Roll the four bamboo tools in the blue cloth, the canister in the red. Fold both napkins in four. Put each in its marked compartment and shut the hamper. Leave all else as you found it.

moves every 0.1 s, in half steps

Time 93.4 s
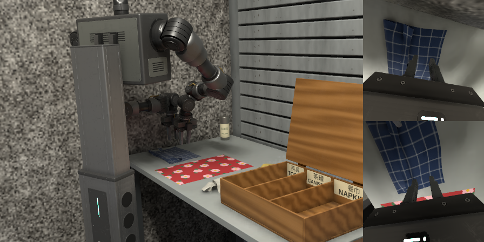C512 R497644776492598515588500548030e540564718 L482645804500600500588500548030e420592759

R500500500
hold
hold
R506506504 L506506504
R515512509498500501500 L515512509
R524520515497500499500 L524520515
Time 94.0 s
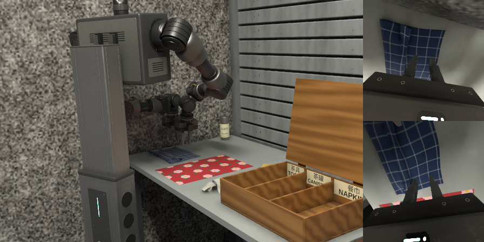C512 R499646777492599514588500548030e540564718 L484646806500600500588500548030e421591759

R529524522497500497500 L529524520
R532528523497500497500 L529526522
R533528525497502499500 L529528522
R528528523497500499500 L529530520
R526530519497500499500 L525530517
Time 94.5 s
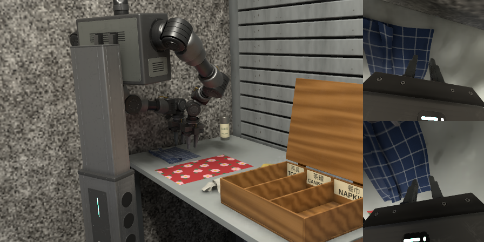C512 R507653783493599511588500548030e536562722 L491654811499600500588501548030e431586763

R516534512499500498500 L518532512
R509534505 L510532507
R501526502 L503526501
R500518500 L500516500501500497500
L500508500
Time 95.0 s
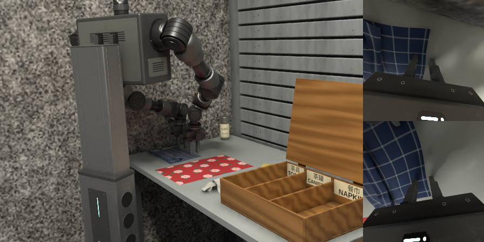C512 R509660784494599511588500548030e531563724 L493660812500600500588500548030e436582765

hold
R500500500
hold
hold
R500502500 L499504498
R500508500 L499508498
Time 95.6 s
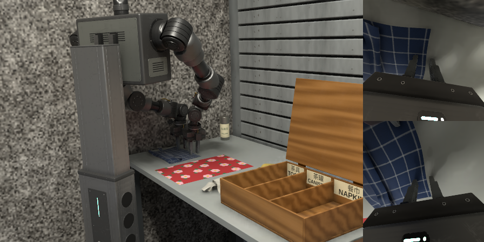C512 R509661784494599511588500548030e530564724 L493661812500600500588500548030e436582765

R500512500 L500510500
R498510501 L501510502
hold
hold
hold
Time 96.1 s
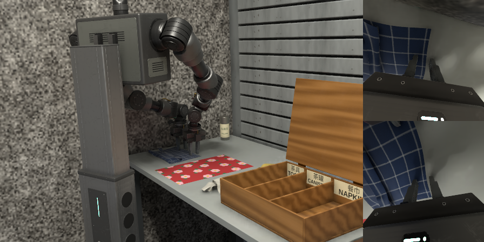C512 R509661784494599511588500548029e529564725 L493662812500600500588500548030e437581766

R500508500500500500492 L497510499500500500492
R499506498 L496508500
R497506499 L495508498
R497506499499502498492 L495506498500500500492
R497506497 L495506498500500500500
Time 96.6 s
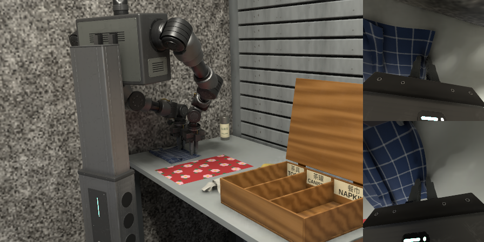C512 R508661784494599511588500548014e529564724 L492662812500600500588500548014e436582765

R497506497500500500494 L495506498500500500494
R497506497 L495508498
R497506497500500500497 L495508498500500500497
L492506497
R497506497
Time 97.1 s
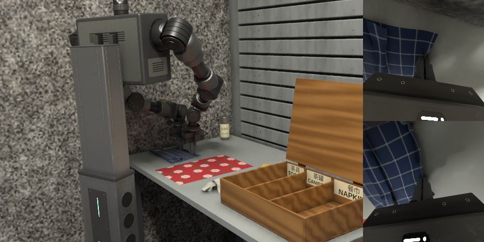C512 R507661783494599511588500548002e529564724 L492662811500600500588500548002e435583765

R496506495 L492508497
R494506496500500500497 L492508497500500500497
R496506495
L495508498
hold
hold
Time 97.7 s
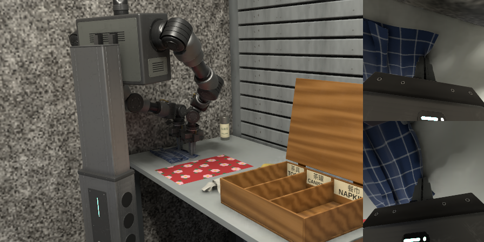C512 R506661783494599511588500548002e530565723 L491662811500600500588499548002e434584764

R497496499 L495498498
R496484495 L492486497
R494468496 L490470498
R491458495503500501500 L489460494
R485456491502500499500 L485458491502500499500
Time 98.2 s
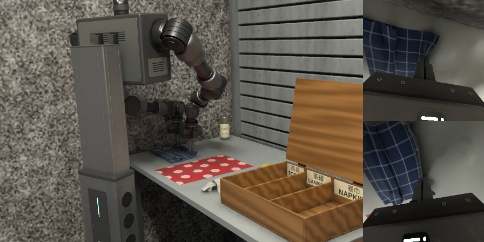C512 R505655782494599512588500548002e533564722 L489655810500600501588499548002e430587762

R484460488501500497500 L484458489501500497500
R482460488503500497500 L480462489501500497500
R480462489503502497500 L478462490501500497500
R479464487502502495500 L478464490502500495500
R477466488 L477466488502500495500
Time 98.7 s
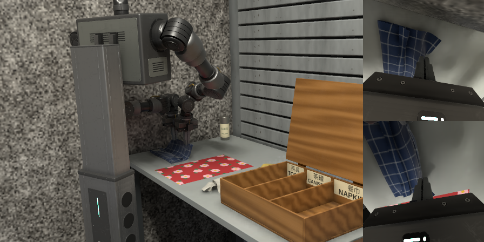C512 R500646779497599515588496547002e537564720 L484646807504600502588496548002e422591759

R472468486500500496500 L472468486503500497500
R469472483502500495500e497488512 L469474483503500497500
R468476482e499480518 L466478482
R468476482500500496500e497478523 L468478482501500497500
R465478481500500496500e492478526 L466478482503500497500
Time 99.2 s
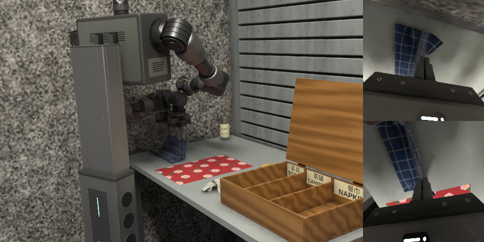C512 R492638775501599516588492546002e536561723 L477639803507600504588492548002e412595755

R465480481502500495500e490476526 L466480482502500495500
R463486481502502495500e485478526 L463486481502500495500
R462492480502502495500e479480527 L461494480502500495500
R462498478502500495500e473482527 L461500480504500494500
R462500480503500492500e468482527 L462502480504500494500
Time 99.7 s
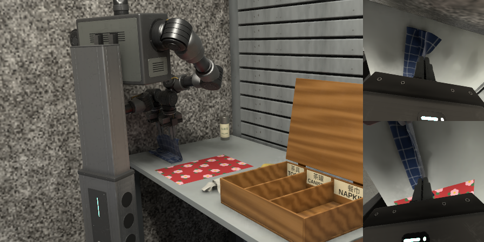C512 R482635770506598519588486545002e532555730 L466636798513599507587485547002e401598749

R462506478503502492500e462486528 L462506480504500494500
R462508480503502492500e459486527 L462510480504500494500
R463514481502500495500e459488525 L463516481504500494500
R465518481502500495500e455490522 L466518482506500493500
R470518483502500495500e456492520 L470518483504500494500
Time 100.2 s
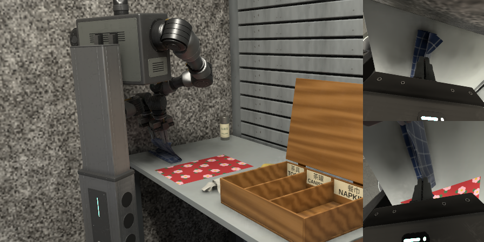C512 R472639764512597522587479544002e521552737 L457639792519598510586479546002e391600737

R474514485504502494500e460498513 L474516485505500496500
R482512488 L480514489503500497500
R485510491501500497500 L486508493
L494504496
hold
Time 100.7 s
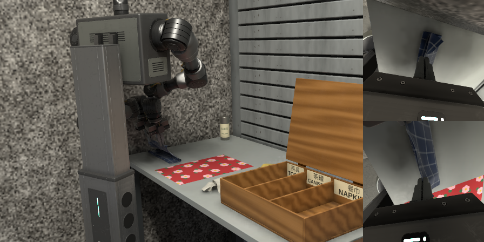C512 R468641762515596523587476543002e514553738 L453641790521597512586476546002e389599729

hold
hold
hold
R496506495 L495506498
R490512493 L491512495
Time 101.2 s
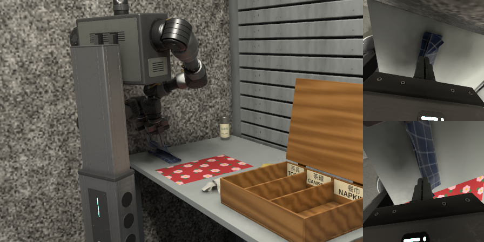C512 R468642762514596523587477543002e514553738 L452642790521597511586476546002e389599729

R485520491501500502500 L486520493499500503500
R485524491500500504500 L483524492
R483528490500500504500 L483526490499500503500
R484528489500500504500 L483528490497500503500
R485528491500498504500 L485530491498500505500
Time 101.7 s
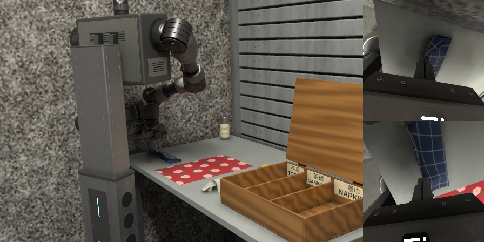C512 R464648760511597523588479543002e512557736 L448649788518598510586479546002e388599724

R488530492498498505500 L486530493
R486530493498500505500 L487530495500500504500
R489530494498500505500e501530478 L489530494498500505500
R490528493498498505500e505528476 L491528495498500505500
R494526496498498505500 L492526497497500503500
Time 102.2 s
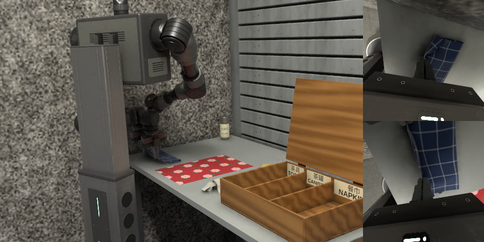C512 R461656758507598521588484545002e512563731 L445657786514599508587484547002e388599723

R497518497 L497520497497500503500
R499514498499500503500 L497514499
L498506501499500503500
R499502498498500501500
R499500498
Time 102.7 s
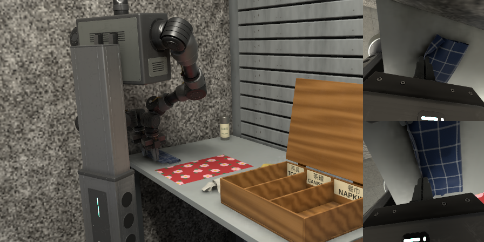C512 R460659758505598520588486545002e513565730 L445659786512599506587486547002e389599724

hold
hold
R494498496500500500528 L494498496500500500528
R489498494 L489498494
R485496491 L483498492
R485494491 L485496491
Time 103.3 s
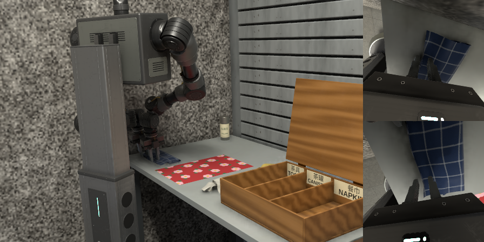C512 R459658757505598520588486545024e511565730 L443659785512599506587486547020e387598722

R485492491 L485492491
R486490493 L486490493
L491492495
hold
R500500500
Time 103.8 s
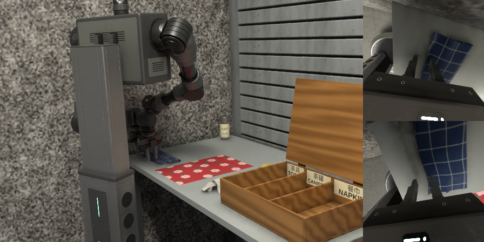C512 R456657755505598520588486545030e510566730 L440657784512599506587486547030e385598720

hold
hold
R501488493499500503500 L500490500
R503476488497500503500 L499478498499500503500
R511466484495498504500 L500466496496500506500
R517460484494498505500 L503460497495500509500
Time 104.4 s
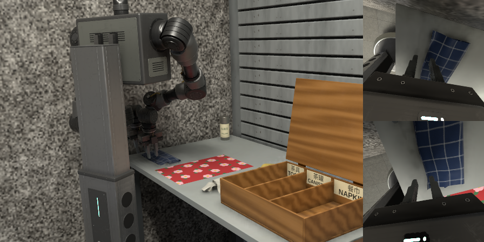C512 R457652753503598518588489546030e513565730 L440653783510599506587488547030e381598724

R526460495492498508500e544476506 L510460502495500509500
R535466509493500510500e551472506 L516462506495500509500
R536474517493498510500 L519466509495500509500
R531480517495498509500 L519472509495500509500
R524486514 L514480507494500507500
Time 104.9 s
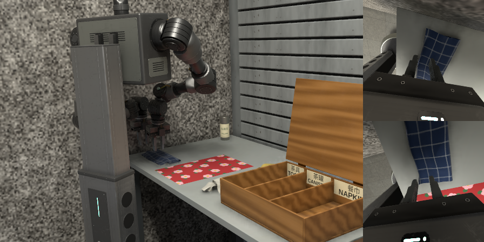C512 R464644755495599513588498548030e525559731 L444644785502600502588497547030e381599739

R517488510497500503500 L508486503495500504500
L503492501499500503500
hold
hold
hold
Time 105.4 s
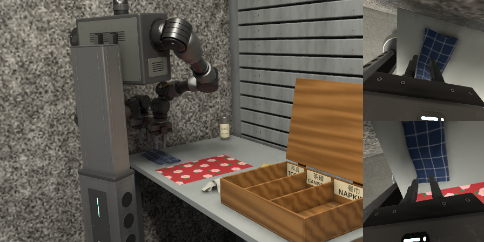C512 R467643756493599512588500548030e527557731 L445642785500600500588500547030e382599742

R517496490501500502540 L502500499500500500540
R538492481498500505500 L502500499500500500540
R559486471497502508500 L502500499500500500540
R571484464495502509500 L504500500500500500540
R578482459495500509500 L511502500500500500538
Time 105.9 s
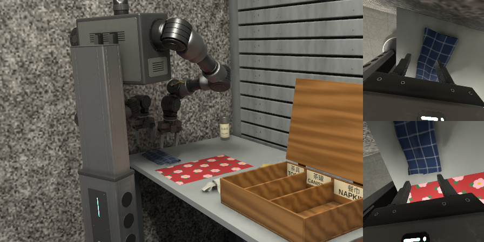C512 R479640750488599510588506547070e540556724 L445642785500600500588500547070e382599742

R578482459495500509500e589478445 L524504500
R578480463494502511500e586472442 L537508499
R579482467492502512500 L548510499
R583482474489502514500 L550512495
R582482479485500515500 L549514487
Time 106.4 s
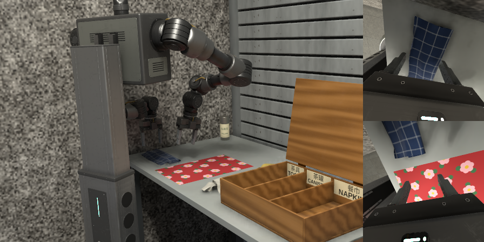C512 R500635741478598503587518545070e562550709 L456645785500600500588500547086e390599745

R584480487482502519500 L546518481
R583480494480502520500 L543520479
R583480496480502520500 L541520479
R583480496480502520500 L539522478
R575482495482502519500 L531526482
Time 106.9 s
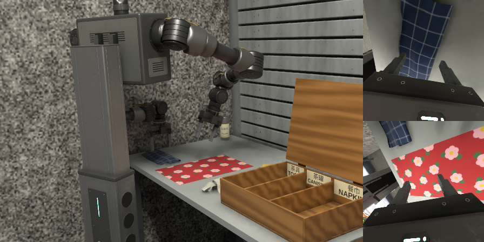C512 R522630739461591487583541538070e572541699 L467651779500600500588500547086e398599745

R565484497485502515500 L523528488499500498500
R549486498488500512500 L510526493
R532490499492500506500 L501520497
R515494500495500502500
R504498498498500501500 L500502500
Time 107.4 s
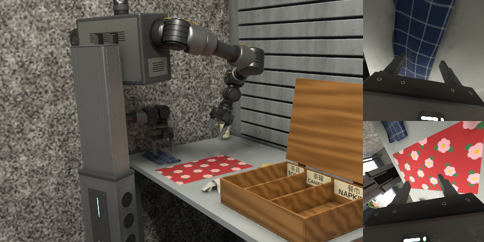C512 R531627739454587480579550534070e574537700 L469655778500600500588500547086e400599743

hold
R500502500 L500500500
hold
R500500500
L498504501
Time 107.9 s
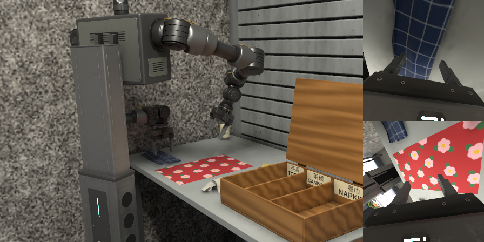C512 R531627739454587480579550534070e573538700 L469656778500600500588500547086e400599743

L498510501
L498516501
L501518502
L501518502
L498518501
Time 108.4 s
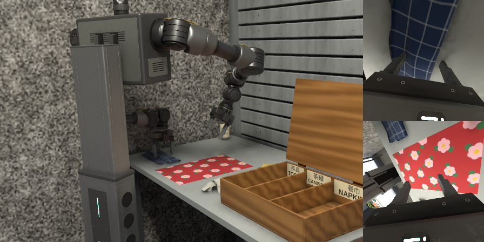C512 R532627739454587480579550534070e574537700 L469660778500600500588500547086e401599742

L498514501
hold
L500502500
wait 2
L500500500500500500493
hold
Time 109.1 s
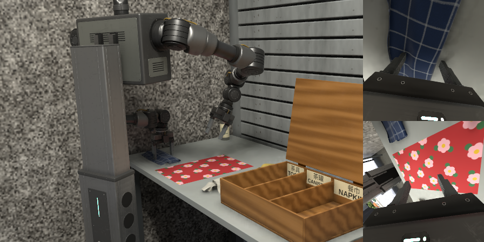C512 R532627739454587480579550534070e574537700 L469661778500600500588500547084e402599741

hold
L500498500500500500493
hold
L500500500500500500493
hold
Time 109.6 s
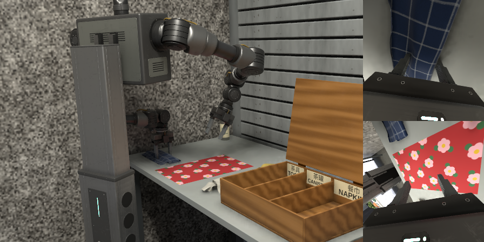C512 R531627739454587480579550534070e574537700 L469661778500600500588500547065e402599741

L500500500500500500493
hold
L500500500500500500493
hold
L500500500500500500493
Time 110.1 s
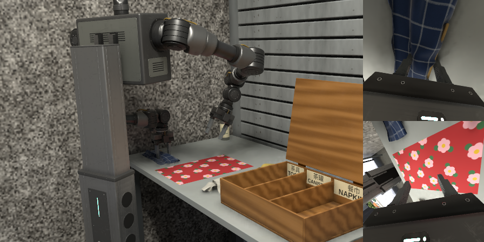C512 R531627739454587480579550534070e574537700 L469661778500600500588500547054e402599741

hold
hold
hold
hold
hold
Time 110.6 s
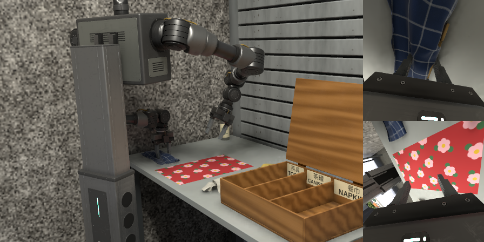C512 R532627739454587480579550534070e574537700 L469661779500600500588500547053e402599741

hold
hold
hold
hold
hold
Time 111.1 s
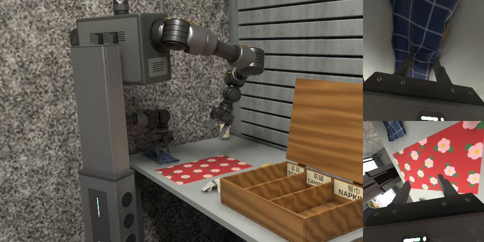C512 R532627739454587480579550534070e574537700 L469661778500600500588500547053e402599741

hold
L497502499500500500504
L497502499
hold
hold
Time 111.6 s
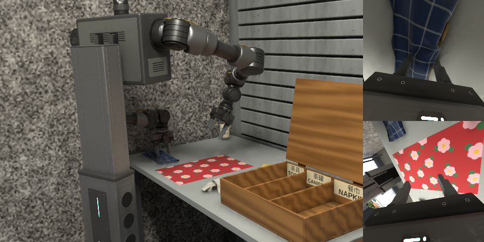C512 R532627739454587480579550534070e574537700 L469661779500600500588500547053e402599741

hold
hold
hold
hold
hold
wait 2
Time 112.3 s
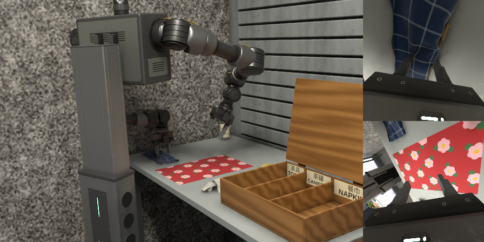C512 R532627739454587480579550534070e574537700 L469661778500600500588500547053e401599741

hold
hold
hold
hold
hold
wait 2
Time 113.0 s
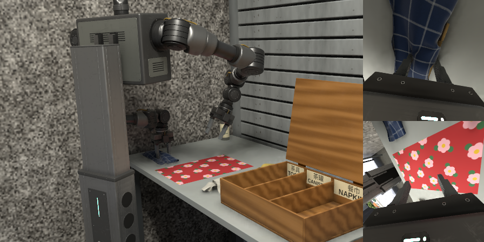C512 R532627739454587480579550534070e574537700 L469661778500600500588500547053e401599741

hold
hold
hold
hold
hold
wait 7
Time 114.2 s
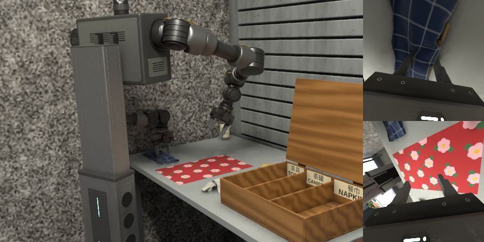C512 R532627739454587480579550534070e574537700 L469661778500600500588500547053e401599741

hold
hold
hold
hold
hold
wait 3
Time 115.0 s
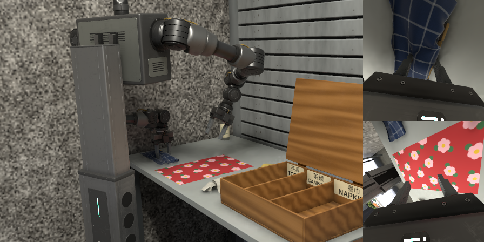C512 R532627739454587480579550534070e574537700 L469661778500600500588500547053e402599741

hold
L500500500498500501531
L500498500
hold
hold
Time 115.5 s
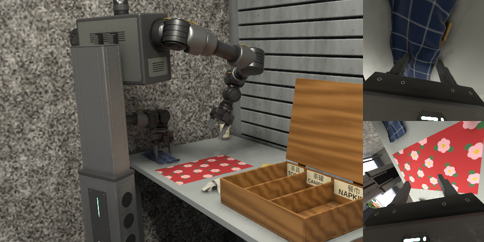C512 R531627739454587480579550534070e574537700 L469661778500600499588500547077e402599741

hold
hold
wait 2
L500490500
L500478500
L500466500
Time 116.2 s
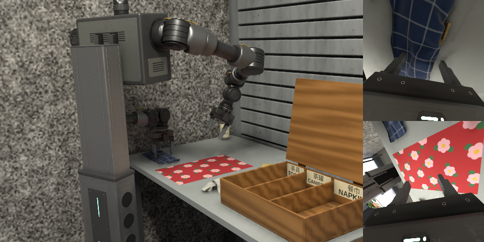C512 R532627739454587480579550534070e574537700 L469659778500600499588500547084e401599742

L504460500
L514460502
L521462504
L525468502
L523472503
